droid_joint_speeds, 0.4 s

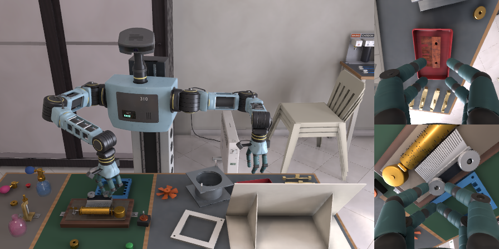R joints 100 14 -103 83 -79 80 7, 485 -9 883, 0 0 -100, -51 -86 0, 21, tips 19 -18 130, 19 19 131, -19 5 127, -19 -6 126. L joints 102 116 -92 111 88 -100 16, 275 551 920, 0 0 -100, -94 -35 0, 31, tips 19 23 131, 19 -24 131, -19 -23 131, -19 23 131. Torso joints 623. Base. Camera 1536 478 1733, -88 -15 -45, -17 99 0

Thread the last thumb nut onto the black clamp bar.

[0.07, -0.15, -0.13, -0.23, 0.13, -0.07, 2.04, 0.95, 0.000, -0.007, 0.003, 0.000, 0.012, 0.008, 0.000, 0.011, 0.005, 0.000, -0.012, 0.006, 0.00, 0.00, 0.00, 0.00, 0.00, 0.00, 0.00, 0.72, 0.000, 0.000, 0.000, 0.000, 0.000, 0.000, 0.000, 0.000, 0.000, 0.000, 0.000, 0.000, -0.001, 0.000, 0.000, 0.000]
